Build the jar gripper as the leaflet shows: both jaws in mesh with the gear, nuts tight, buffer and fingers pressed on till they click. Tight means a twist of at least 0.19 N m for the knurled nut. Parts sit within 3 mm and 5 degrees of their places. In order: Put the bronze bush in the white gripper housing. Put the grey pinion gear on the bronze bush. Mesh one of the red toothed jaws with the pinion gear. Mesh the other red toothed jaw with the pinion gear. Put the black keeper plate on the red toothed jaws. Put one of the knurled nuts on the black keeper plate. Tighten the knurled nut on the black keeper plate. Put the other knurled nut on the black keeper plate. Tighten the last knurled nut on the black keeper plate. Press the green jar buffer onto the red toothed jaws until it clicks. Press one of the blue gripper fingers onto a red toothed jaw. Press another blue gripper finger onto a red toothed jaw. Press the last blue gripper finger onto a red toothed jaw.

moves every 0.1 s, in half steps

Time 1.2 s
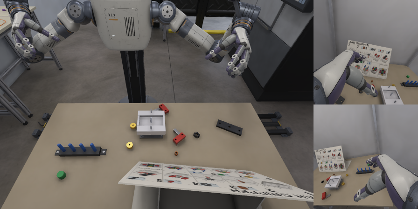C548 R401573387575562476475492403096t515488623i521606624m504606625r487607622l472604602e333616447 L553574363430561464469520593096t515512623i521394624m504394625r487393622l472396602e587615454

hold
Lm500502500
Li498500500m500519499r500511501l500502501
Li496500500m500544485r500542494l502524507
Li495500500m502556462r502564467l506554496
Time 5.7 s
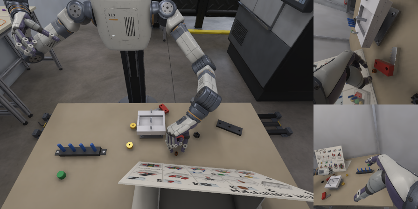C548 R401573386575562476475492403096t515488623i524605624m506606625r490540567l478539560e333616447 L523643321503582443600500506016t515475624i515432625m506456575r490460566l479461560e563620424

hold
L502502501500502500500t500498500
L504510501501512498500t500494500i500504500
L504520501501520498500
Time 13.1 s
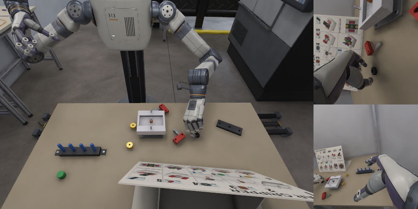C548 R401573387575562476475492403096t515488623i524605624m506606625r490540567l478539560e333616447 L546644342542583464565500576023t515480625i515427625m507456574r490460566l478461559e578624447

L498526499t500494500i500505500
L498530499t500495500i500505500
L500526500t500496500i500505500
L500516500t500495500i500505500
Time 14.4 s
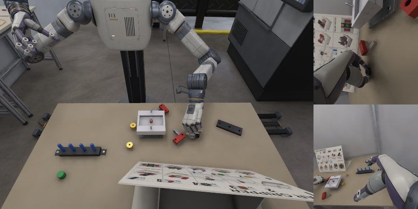C548 R401573387575562476475492403096t515488623i524605624m506606625r490540567l478539560e333616447 L546649342542583464565500576009t515470624i515435625m507456569r490460560l479460555e578626448

L496468502501506498500
L483440503500514500500t502484495i503516495m500500497r500499497l500499498
L461422507499522502500t501490498i502510498m500500497l500500498
L441422513500526500500t500492498i501508498l500500498
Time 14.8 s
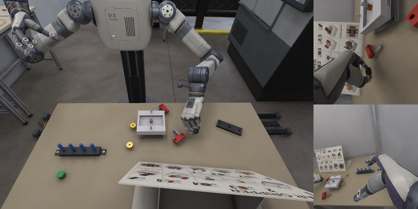C548 R401573387575562476475492403096t515488623i524605624m506606625r490540567l478539560e333616447 L542639343539583460571500570010t515470624i516435625m507456565r491459557l479459552e579622446

L422430515500528500500t501492498m500499498r499499499l500499499
L411444517500528500500
L403454519500528500500r499498499
L400462519502528501500
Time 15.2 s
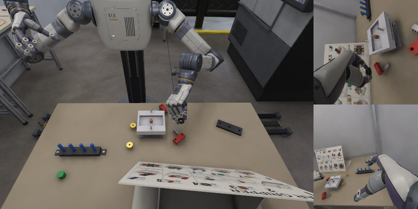C548 R401573386575562476475492403096t515488623i524605624m506606625r490540567l478539560e333616447 L524627346531582453584500554011t516471624i515435625m507455563r490458556l478458551e576620438

L398472518502528501500
L400484519500528500500e458512459
L403498519500528500500
L425514514500526500500
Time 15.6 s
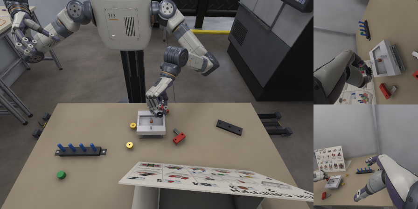C548 R401573386575562476475492403096t515488623i524605624m506606625r490540567l478539560e333616447 L504623350521583448593499537011t516471624i515435625m507455563r490457556l478458551e568621430

L454526507500520500500
L481528504
L496516502502504501500
L500504500
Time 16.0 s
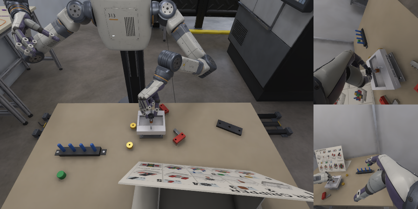C548 R401573386575562476475492403096t515488623i524605624m506606625r490540567l478539560e333616447 L497627351517583446596499528011t516471624i515435625m507455563r490457556l478458551e566623429

hold
L500500500499500502500
L500500500
hold
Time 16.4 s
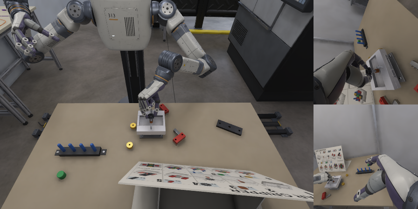C548 R401573386575562476475492403096t515488623i524605624m506606625r490540567l478539560e333616447 L497628351516583446596500528011t516471624i515435625m507455563r490457556l478458551e567624430

L500502500
L502514501500504500500
L502528501500508500500
L503532499
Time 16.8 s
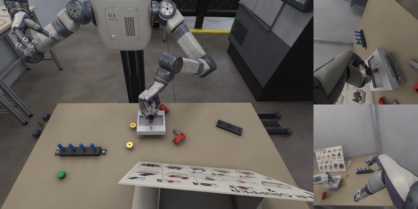C548 R401573387575562476475492403096t515488623i524605624m506606625r490540567l478539560e333616447 L497630351514583446597500525011t516471624i515435625m507455563r490457556l478458551e567624431

L503528499
L500516500
Lt500492498
hold
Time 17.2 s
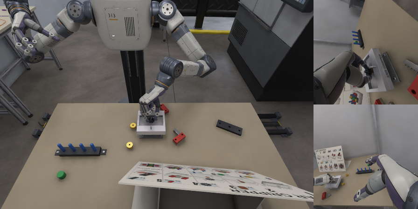C548 R401573387575562476475492403096t515488623i524605624m506606625r490540567l478539560e333616447 L497634351514583446597500525011t516471624i515435625m507455563r490457556l478458551e567626433

hold
L500508500t500496499i501504499
L500514500t501500500i500500501
L500514500t500502500i500498500
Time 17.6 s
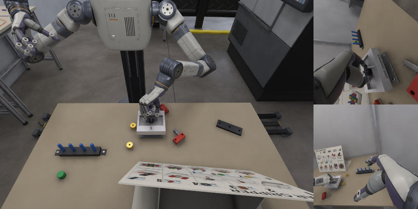C548 R401573387575562476475492403096t515488623i524605624m506606625r490540567l478539560e333616447 L497636351514583446597500525012t515472624i515434625m507455563r490457556l478458551e567626433

Lt500504500i500496500
Lt500507500i500494499m500500502r500501502l500501501
Lt500507500m500501506r501503503l500500503
Lt500506500i500497500r500502506l500501503
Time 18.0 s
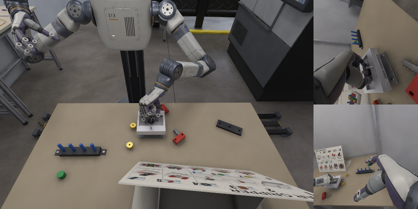C548 R401573387575562476475492403096t515488623i524605624m506606625r490540567l478539560e333616447 L497636351514583446597500525020t515477624i515428625m507455565r490459558l478459552e567626433

Lt500505500m499500506r500501504l501503504
Lm499500506l501502505
L500488500t501501500r500500502
L500468500t500499500i500501500r500500505l500500503
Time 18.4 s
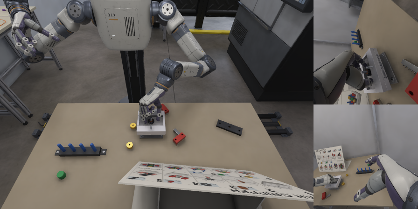C548 R401573387575562476475492403096t515488623i524605624m506606625r490540567l478539560e333616447 L497636351514583446597500525025t515481624i515427625m506456573r490460562l479461558e567626433

L503450502500510500500t500500501i500499500r500500504
L506444509501528498500t500505500i500494500m500500501r500500502l500500501
L515452520503544499500t500511500i500487500r500500501
L525466531503552499500t500512500i500486500
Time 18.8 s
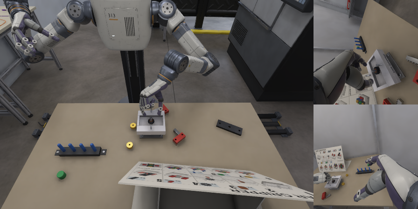C548 R401573387575562476475492403096t515488623i524605624m506606625r490540567l478539560e333616448 L498625353505583445600499508031t515485624i515422625m506456574r490460566l478461559e571620431

L531486543504556501500t500509500
L534500550504558501500
L536516551503558499500
L534526550503558499500
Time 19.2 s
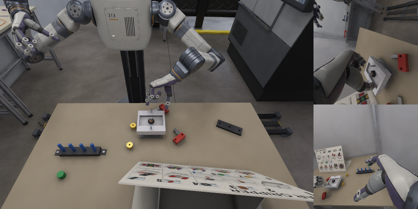C548 R401573387575562476475492403096t515488623i524605624m506606625r490540567l478539560e333616447 L504624362484584448595499468045t515494624i515412625m506456574r490460566l478461559e577616435

L532536546503558499500
L530542542504558498500
L527548538504558498500
L522550532504554498500
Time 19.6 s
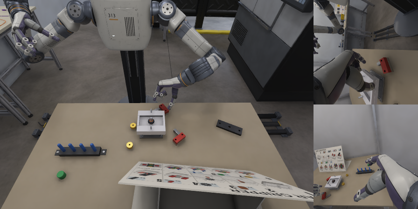C548 R401573387575562476475492403096t515488623i524605624m506606625r490540567l478539560e333616447 L509631371467585458578499437045t515494624i515412625m506456574r490460566l478461559e578617438

L514546522504544498500
L508536513504534498500
L506522506501522498500
hold
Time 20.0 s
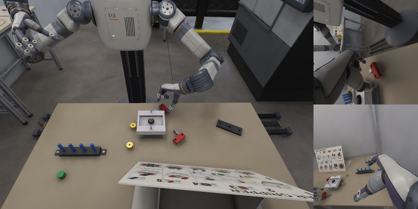C548 R401573386575562476475492403096t515488623i524605624m506606625r490540567l478539560e333616447 L512640375457586472555500417045t515494624i515412625m506456574r490460566l478461559e576619436

hold
hold
L500514500t500495500i500505500
L500526500
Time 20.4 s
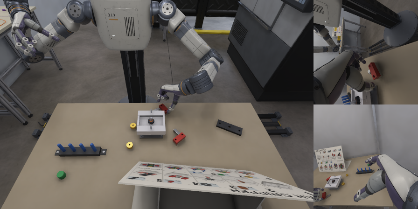C548 R401573387575562476475492403096t515488623i524605624m506606625r490540567l478539560e333616447 L512642375457586472554500416042t515492624i515414625m506456574r490460566l478461559e576619436

L502530501t500495500i500505500
L502526501t500496500i500505500
L500518500t500496500i500505500
Li500505500
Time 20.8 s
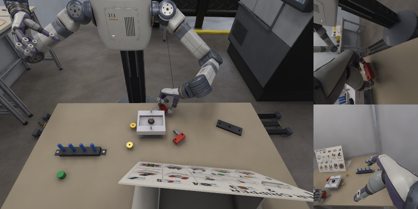C548 R401573387575562476475492403096t515488623i524605624m506606625r490540567l478539560e333616447 L512646375457586472554500416034t515487624i515420625m506456574r490460566l478461559e575621437

L500500500t500497500i500505500
Lt500497500i499500500
Lt501500500i500501500
Lt501493499i501508499m500500499r500500499l501500499
Lt501486498i502515498m500500497r500500497l501500497
Lt501481497i502520496
Lm500500497r500500497
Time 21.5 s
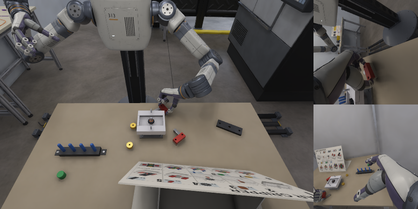C548 R401573387575562476475492403096t515488623i524605624m506606625r490540567l478539560e333616447 L512646375457586472554500416030t515485624i515423625m506456572r490460564l479461557e575621437

L500488500t501480497i502520496m500500497r500500497l501500497
L500464500m500500497
L500442500500498500500m500500497r500500497
L499432502500496500500m500500497r500500497l500500498
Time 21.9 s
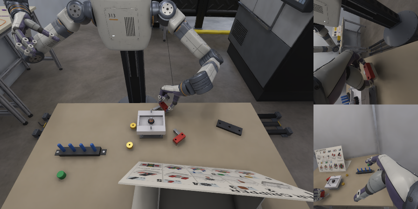C548 R401573386575562476475492403096t515488623i524605624m506606625r490540567l478539560e333616447 L512642375457586472555500416030t515485624i515424625m506456569r490460561l479461555e576619436

L498434503500484500500
L494446506501464498500m500500497r500499497l500499498
L489458509501446498500
L488464511501440498500m500500497
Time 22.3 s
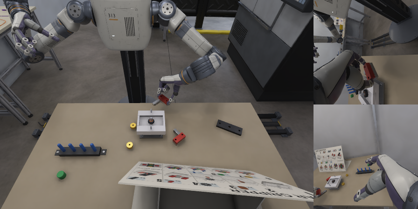C548 R401573386575562476475492403096t515488623i524605624m506606625r490540567l478539560e333616447 L511629376466587463572499431030t515485624i516424625m506456565r490460557l479460552e579616439

L485466512500438500500
L483468510501440498500m500499498r499499499l500499499
L481470511501440498500
L478472507501440498500
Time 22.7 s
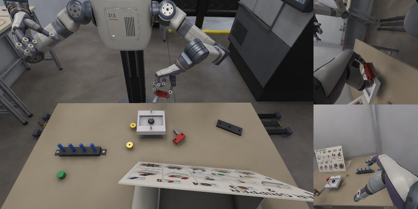C548 R401573386575562476475492403096t515488623i524605624m506606625r490540567l478539560e333616447 L508622378486587453595498468030t515485624i516424625m506455563r490459557l479459551e584613445

L477474506503440499500t500480496r500498499l500499500
L475476505503440499500
L474476502503438499500
L474478499503438499500
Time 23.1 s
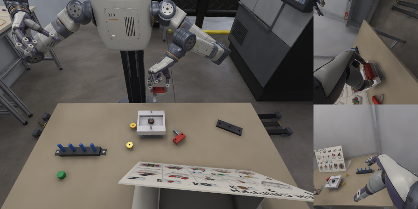C548 R401573387575562476475492403096t515488623i524605624m506606625r490540567l478539560e333616447 L504618379507588453599497510030t515485624i516423625m506455563r490457556l478458551e584611442

L473480496503438499500
L472482495502438501500
L472484491502440501500
L471486485502440501500
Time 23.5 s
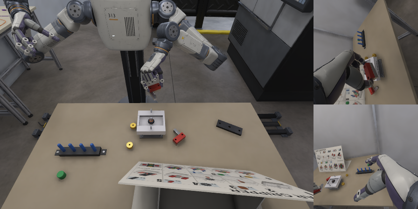C548 R401573386575562476475492403096t515488623i524605624m506606625r490540567l478539560e333616447 L500614378526589462586497551030t515485624i516423625m506455563r490457556l478458551e575612429

L470490480503438499500e428492420
L467492473503438499500e437464421
L468498461500438500500e446442427
L468504447497438498500e448428431
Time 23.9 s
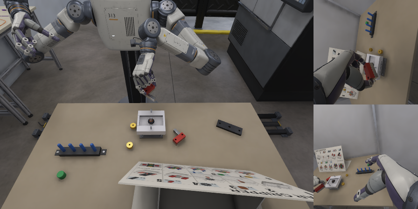C548 R401573386575562476475492403096t515488623i524605624m506606625r490540567l478539560e333616447 L494613373539589478557496582030t515484624i516423625m506455563r490457556l478458551e562606413

L469516431495442497500e447428440
L475530413494448494500e445432449
L482544408493452493500e445456460
L492556420493452493500e441488470
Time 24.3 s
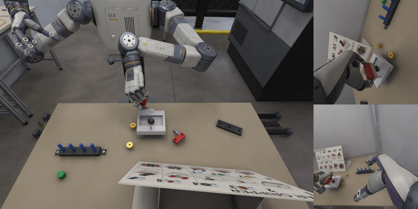C548 R401573386575562476475492403096t515488623i524605624m506606625r490540567l478539560e333616448 L489619357549587492521498598030t515484624i516423625m506455563r490457556l478458551e550593402

L498554446494460494500
L501544474497472498500t502481496
L500526493498484499500
L500512500
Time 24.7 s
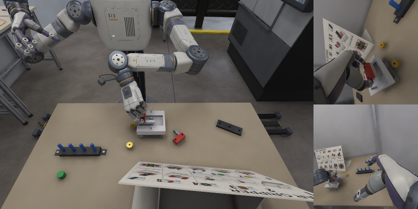C548 R401573386575562476475492403096t515488623i524605624m506606625r490540567l478539560e333616447 L489628350552585501498500600030t515485624i516423625m506455563r490457556l478458551e542596400

hold
hold
hold
L499504502490500500500
L498506503481502499500
